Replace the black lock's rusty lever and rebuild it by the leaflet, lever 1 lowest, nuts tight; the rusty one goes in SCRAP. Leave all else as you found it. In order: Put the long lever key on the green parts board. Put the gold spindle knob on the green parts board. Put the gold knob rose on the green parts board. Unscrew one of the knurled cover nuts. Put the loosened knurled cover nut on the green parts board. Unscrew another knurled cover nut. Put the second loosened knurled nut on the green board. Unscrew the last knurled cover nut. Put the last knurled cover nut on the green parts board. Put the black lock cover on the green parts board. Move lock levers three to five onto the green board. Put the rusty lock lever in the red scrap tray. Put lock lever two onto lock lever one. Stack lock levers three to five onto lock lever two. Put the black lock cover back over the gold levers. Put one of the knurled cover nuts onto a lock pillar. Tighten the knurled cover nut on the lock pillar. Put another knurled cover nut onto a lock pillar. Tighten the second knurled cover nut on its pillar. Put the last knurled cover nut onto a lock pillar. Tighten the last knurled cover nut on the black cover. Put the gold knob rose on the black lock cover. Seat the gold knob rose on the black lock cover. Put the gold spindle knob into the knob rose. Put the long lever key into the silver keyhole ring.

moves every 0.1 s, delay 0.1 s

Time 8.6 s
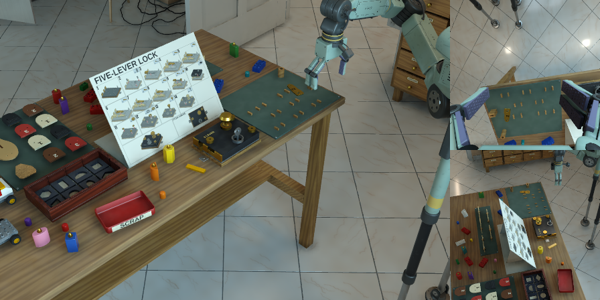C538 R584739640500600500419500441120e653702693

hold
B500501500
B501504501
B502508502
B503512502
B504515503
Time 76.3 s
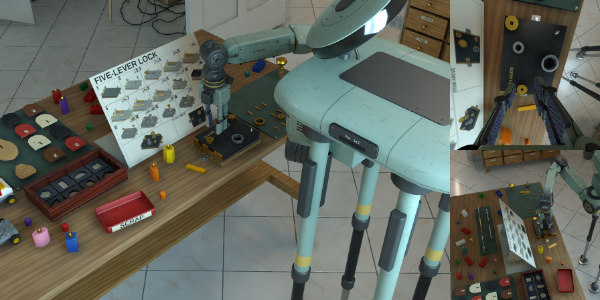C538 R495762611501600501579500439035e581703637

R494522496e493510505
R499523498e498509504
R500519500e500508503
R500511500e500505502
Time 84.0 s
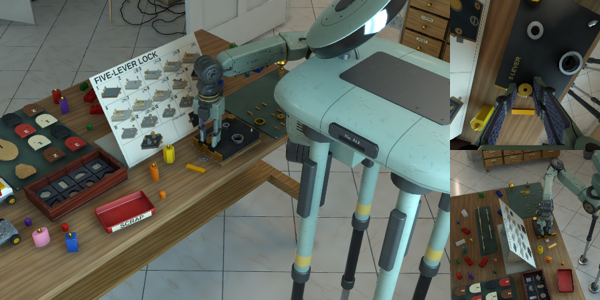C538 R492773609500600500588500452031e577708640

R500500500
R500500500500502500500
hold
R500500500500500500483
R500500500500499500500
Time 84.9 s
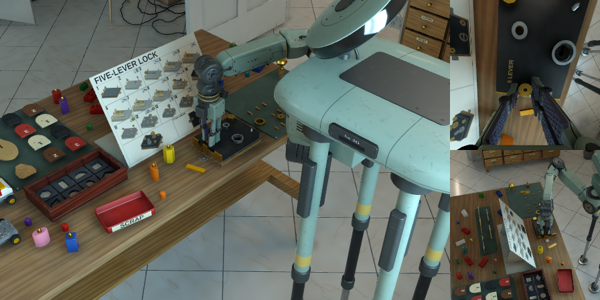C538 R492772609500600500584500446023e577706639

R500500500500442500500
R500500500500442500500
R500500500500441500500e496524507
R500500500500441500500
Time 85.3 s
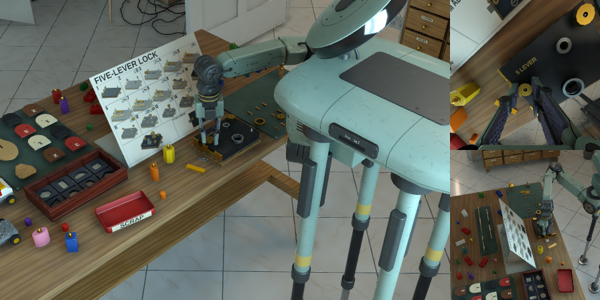C538 R492772609500600500597500523023e576715642

R500500500500441500500
R500500500500442500500
R500500500500441500500e497510502
R500500500500442500500e500503501
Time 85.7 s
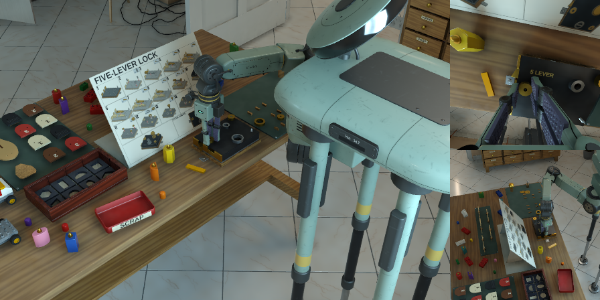C538 R492772609500600500548500588023e574724645

R500500500500443500500
R500500500500443500500e501499500
R500500500500441500500e501499500
R500500500500441500500e499500500
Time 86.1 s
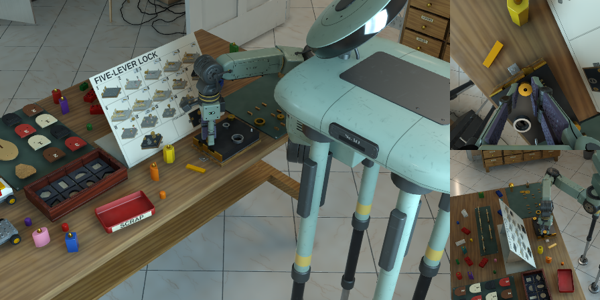C538 R492772609500600500468500595023e574725645

R499500500500442500500e501497500
R499500500500442500500
R499500500500442500500e500499500
R499500500500442500500e500498500
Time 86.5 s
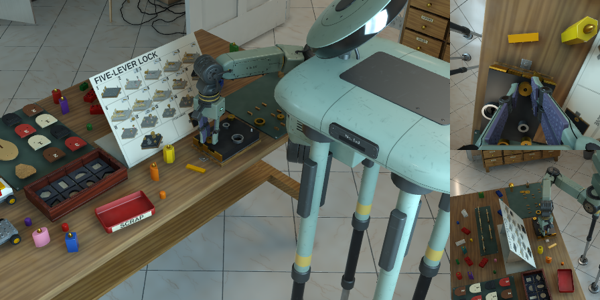C538 R492772609500600500408500540023e573725645

R499500500500442500500
R499500500500441500500e500498500
R499500500500442500500e502497500
R499500499500442500500e500502501
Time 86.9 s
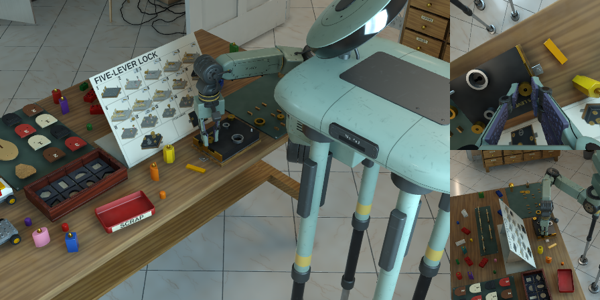C538 R492772609500600500414500449023e573725645

R499500499500442500500e499499500
R499500499500443500500
R500500499500446500500e497508501
R500500499500464500500
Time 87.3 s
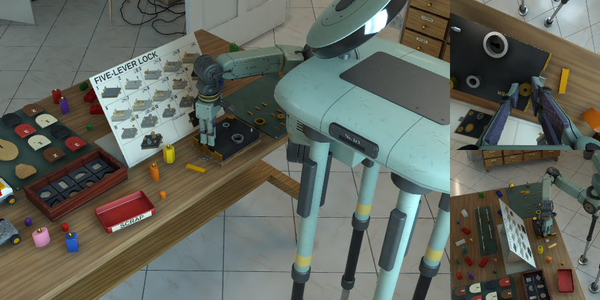C538 R492772609500600500468500405023e573725645

R500500499500486500500
hold
hold
R500500499500501500510
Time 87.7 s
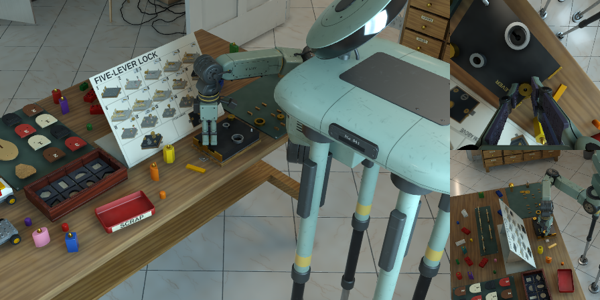C538 R492772609500600500500500400023e573728645

R500500499500506500508
R500500499500525500500
R500500500500545500500
R500500500500556500500
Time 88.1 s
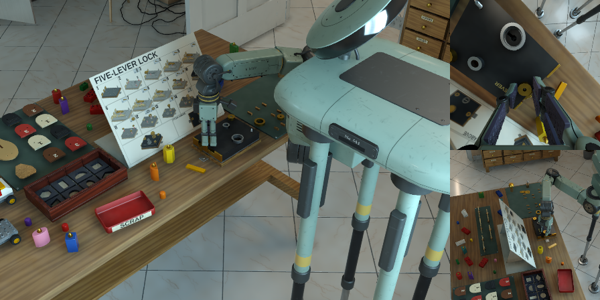C538 R492772609500600500486500401031e573726645

R500500500500559500500
R500500500500557500500
R500500500500557501500
R500500500500559501500
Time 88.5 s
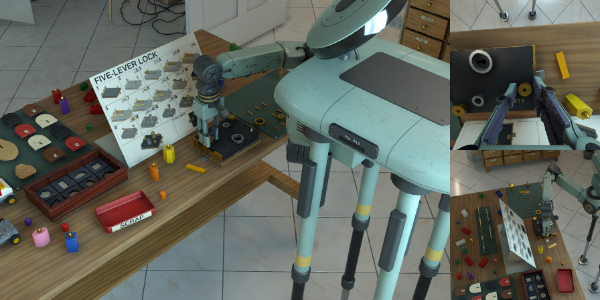C538 R492772609500600500419501442031e574718644

R500500500500559500500
R500499500500557500500
R500500500500558500500e503492498
R500500500500558501500
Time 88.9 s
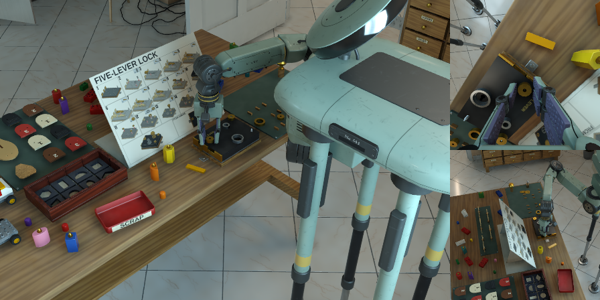C538 R492772609500600501405500531031e576709641

R500500500500558501500e501503501
R501500500500558500500
R500500500499558500500e500505502
R500500501500558500500e500500500
